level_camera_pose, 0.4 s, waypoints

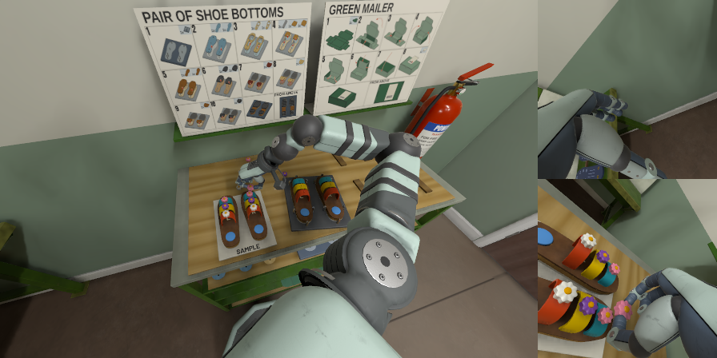R -59 465 361, -2 100 2, -99 -2 13, 9, tips 14 24 90, 15 53 92, 6 38 54, -8 35 48. L -529 347 -16, 0 100 0, 66 0 -75, 81, tips 13 10 103, 18 -89 104, 3 -89 105, -11 -90 102. Base. Head -41 49. Camera 1453, 0 76 65, 100 0 0
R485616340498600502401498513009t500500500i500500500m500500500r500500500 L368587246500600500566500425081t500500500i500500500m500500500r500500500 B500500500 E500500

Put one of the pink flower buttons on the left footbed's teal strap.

R519617353499600503402498518000t500504499i501496499
